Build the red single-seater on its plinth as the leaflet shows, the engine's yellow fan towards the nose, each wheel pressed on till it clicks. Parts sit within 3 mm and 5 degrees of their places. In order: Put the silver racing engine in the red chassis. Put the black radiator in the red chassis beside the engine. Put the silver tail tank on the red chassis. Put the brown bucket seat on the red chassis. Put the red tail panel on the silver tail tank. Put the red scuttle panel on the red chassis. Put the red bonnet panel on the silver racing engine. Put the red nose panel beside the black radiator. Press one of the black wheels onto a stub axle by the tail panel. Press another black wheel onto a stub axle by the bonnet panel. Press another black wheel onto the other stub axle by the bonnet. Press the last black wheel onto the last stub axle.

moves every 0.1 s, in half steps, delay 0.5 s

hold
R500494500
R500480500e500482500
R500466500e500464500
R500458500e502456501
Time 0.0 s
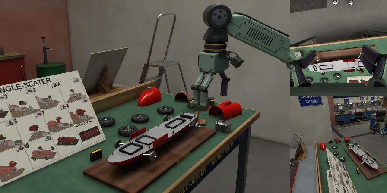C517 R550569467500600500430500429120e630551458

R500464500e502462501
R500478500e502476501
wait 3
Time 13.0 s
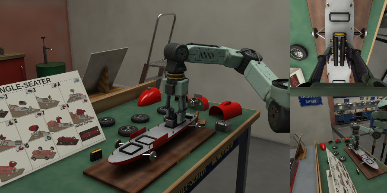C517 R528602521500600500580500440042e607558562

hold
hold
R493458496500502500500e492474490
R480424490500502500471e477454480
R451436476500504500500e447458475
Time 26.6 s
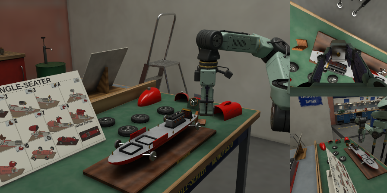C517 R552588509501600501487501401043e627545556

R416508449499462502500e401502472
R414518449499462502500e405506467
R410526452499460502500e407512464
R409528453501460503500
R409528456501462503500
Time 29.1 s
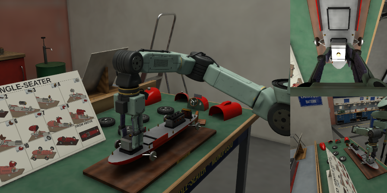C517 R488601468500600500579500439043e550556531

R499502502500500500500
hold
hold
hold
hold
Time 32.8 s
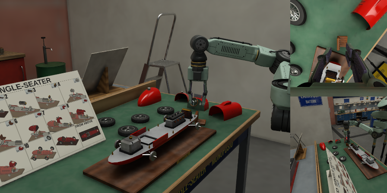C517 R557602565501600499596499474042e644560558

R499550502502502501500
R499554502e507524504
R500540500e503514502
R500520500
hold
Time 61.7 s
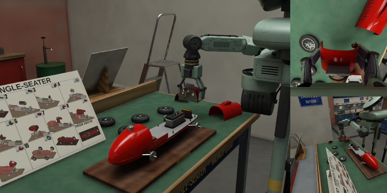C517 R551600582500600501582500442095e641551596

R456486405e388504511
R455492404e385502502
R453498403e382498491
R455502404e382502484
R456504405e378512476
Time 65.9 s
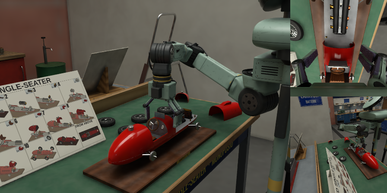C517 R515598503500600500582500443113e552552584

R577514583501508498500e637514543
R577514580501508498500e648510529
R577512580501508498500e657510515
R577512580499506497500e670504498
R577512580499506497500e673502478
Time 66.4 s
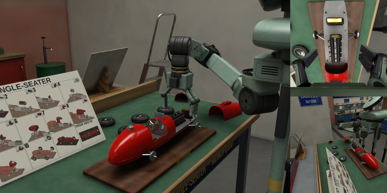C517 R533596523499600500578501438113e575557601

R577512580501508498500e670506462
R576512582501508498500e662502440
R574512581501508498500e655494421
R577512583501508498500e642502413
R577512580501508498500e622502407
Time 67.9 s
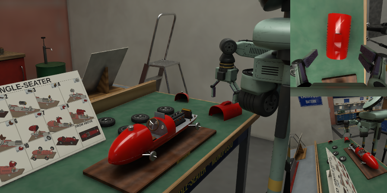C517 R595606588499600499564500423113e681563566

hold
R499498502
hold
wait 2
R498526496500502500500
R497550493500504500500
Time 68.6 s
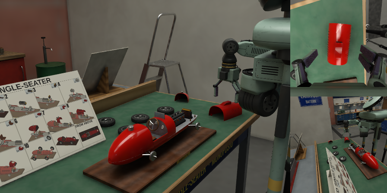C517 R596606589500600500564500423113e681562565

R496558495e506522502
R498556499e504518500
R500550500
R500538500
R500520500
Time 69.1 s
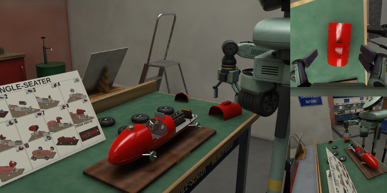C517 R595610589500600500563500422113e681563566

hold
hold
R501500498500500500465
hold
hold
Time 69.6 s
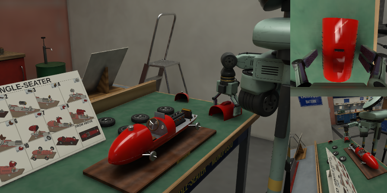C517 R595623589500600500562500422113e682569567

hold
hold
hold
hold
hold
hold
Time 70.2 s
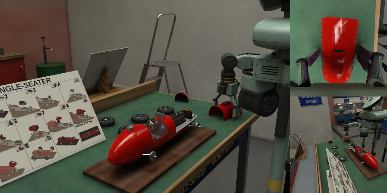C517 R595623589500600500562500422102e682569566

hold
R486464489500498500500
R472430473e479454515
R457426456500494500500e469442523
R446440447500492500500e458444532
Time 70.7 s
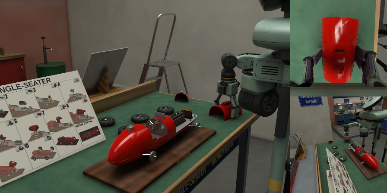C517 R595623589500600500562500422088e682569566

R441444441500492500500e447442537
R439446439497492501500e444442535
R437444438497492501500e434456548
R437446438497492501500e423474560
R436452437499492502500e409490575
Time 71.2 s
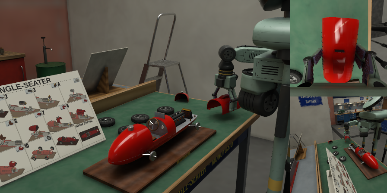C517 R590612583500600501564501423088e678561569

R435456435499492502500e394494577
R432462432499492502500e380490568
R432470432498492499500e378480553
R431478430498490499500e366484545
R429484426499490502500e353498541
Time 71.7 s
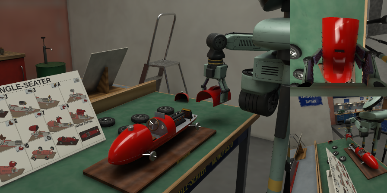C517 R574597567500600501569500428088e662548581

R429494428499490502500e354504527
R430500431499492502500e360500510
R429502428499492502500e360504500
R429504428499490502500e359514490
R428506427499490502500e365512477
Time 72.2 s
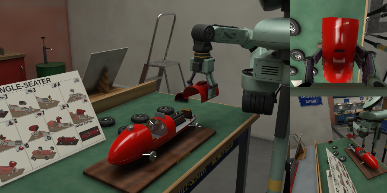C517 R554587547501600500575500434088e621544599

R433506433499492502500
R457504456501494503500
hold
hold
hold
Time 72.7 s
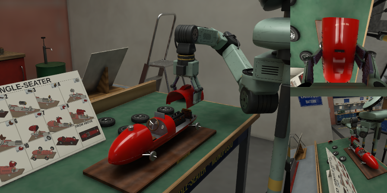C517 R535587528501600500581499441088e583545598

hold
hold
R500522500e486526507
R498546499e474550514
R498558499498502499500e478546512
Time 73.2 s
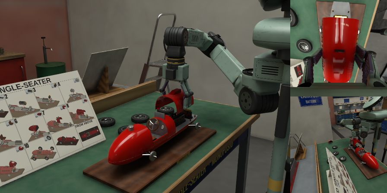C517 R528588520500600500583501444088e576544595

R499552497
R500540496500500500500
R498528496
R498520499
R500516500
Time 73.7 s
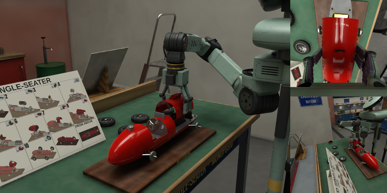C517 R527596520500600500582500443088e572552597

R500514500
R500512500
R500508500
hold
hold
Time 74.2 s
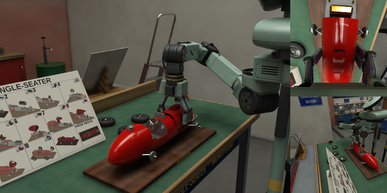C517 R527604520500600500582500443088e571555598

R500504500500500500518
hold
hold
hold
hold
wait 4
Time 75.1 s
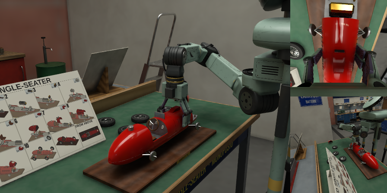C517 R527605520500600500582500443088e571556598

hold
hold
hold
R500454500
R501412506e510462488
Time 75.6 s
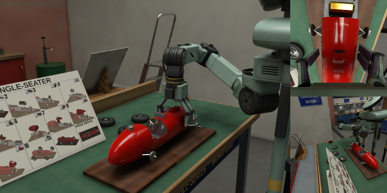C517 R527606520500600500582500443106e570556598

R503408525500498500500e525468497
R507428552501496498494
R510466580501494498500
R511498597500492500500e576530537
R511512609500490500500e598518532
R514516611501490498500e606504523
R513516609501492498500e602494511
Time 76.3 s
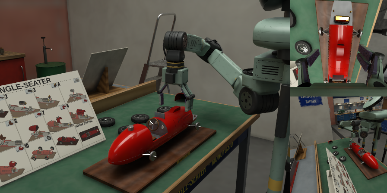C517 R528588525500600500583500444106e576551598

R512518607502492501500e593500507
R512530596502492501500e571520508
R509544582502492501500e563512502
R506534547e538496496
hold
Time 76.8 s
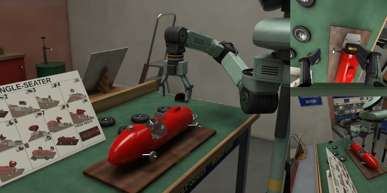C517 R531590550501600499587499451100e594555605

R500500500
hold
hold
B501496500
B503488500
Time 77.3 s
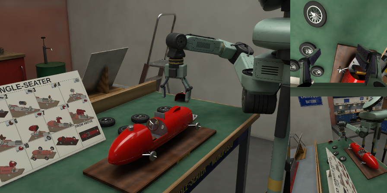C517 R533597569500600500590500456100e613557606

B506478499
B508471499
B510465499
B510463500
B510464499
B510466499
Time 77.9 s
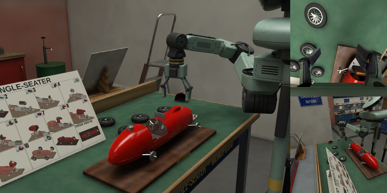C517 R534597571500600500590500456100e614557608

B508472499
B506479500
B503487500
R499500497501500498500
hold
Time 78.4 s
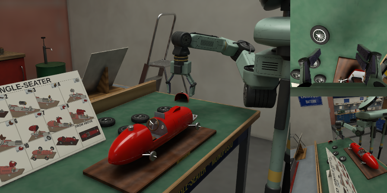C517 R542597591500600500590500455100e623557629

hold
hold
hold
hold
hold
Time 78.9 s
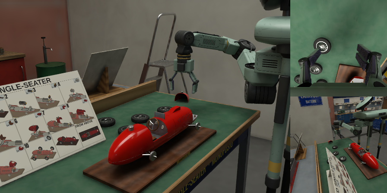C517 R545597599500600500589500455100e625557635

R504508538500496500500
R510516578500494500500e536524504
R512520593498492499500e548504495
R512518596500492500500e545500493
R510516592502492501500e532514499
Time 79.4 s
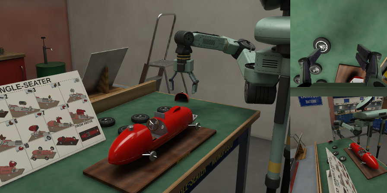C517 R545597598500600500589500455100e625557635

R510518592502492501500e522524502
R510518595500492500500e521506497
R510518595500492500500e519490493
R510518595502492501500e512496496
R510518587502494501500e506510502
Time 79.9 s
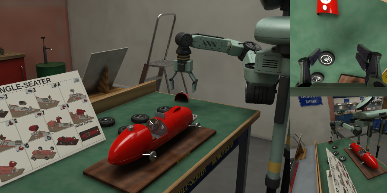C517 R548602621500600500592500462100e635560635

R506512556502496501500
hold
hold
R498498499
R498504499
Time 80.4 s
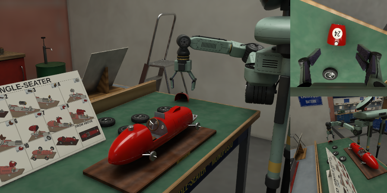C517 R551607646500600499595499468100e638562634

R498534499
R499564497503502499500
R500572500e508532505
R500558500e505522503
R500532500
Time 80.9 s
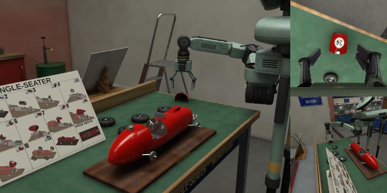C517 R551608649500600500595500469100e639563635

hold
hold
hold
R501500498500500500463
hold
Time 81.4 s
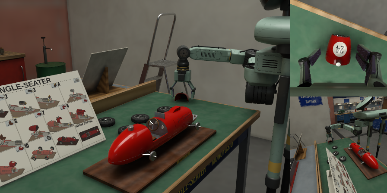C517 R551622648500600501595500468100e640569636

hold
hold
hold
hold
hold
hold
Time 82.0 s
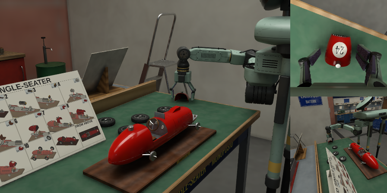C517 R551622648500600501595500468100e640570636

hold
hold
hold
hold
hold
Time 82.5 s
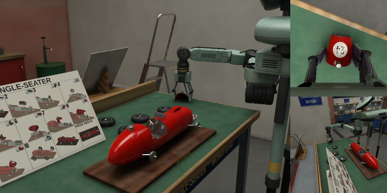C517 R551622648500600501595500468074e640570636

hold
R497470475500502500500
R495442445
R494442417500504500500e495462492
R493464403498506499500e493464493
R491474396498506499500e486470496
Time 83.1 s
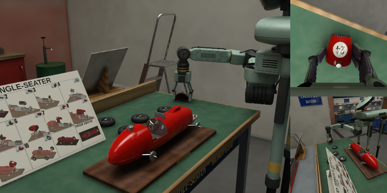C517 R551622648500600501595500468074e640570636

R492474395497506501500e482472495
R492474395497506501500e479472496
R491474392e470468495
R490476394498504499500e463466495
R492476395498506499500e458462492
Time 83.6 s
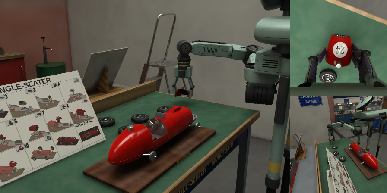C517 R549611630500600502594500465074e638561634

R491474392497506501500e446478499
R491472392497506501500e434492503
R491474392497506501500e428486497
R490476394498506499500e419488496
R490474394e409488489
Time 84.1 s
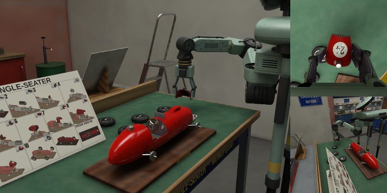C517 R547605604500600501592500461074e632554633

R491474396498504499500e403492485
R490474394497506501500e394498480
R490474394499506502500e390498472
R490474394499506502500e386500460
R492476402e394500453
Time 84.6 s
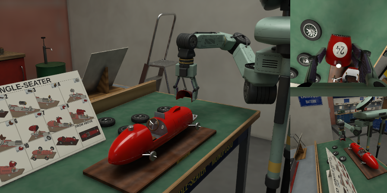C517 R545597573500600501589500455074e610548631

R495484437498502499500e435500468
R500494478e479500489
hold
hold
hold
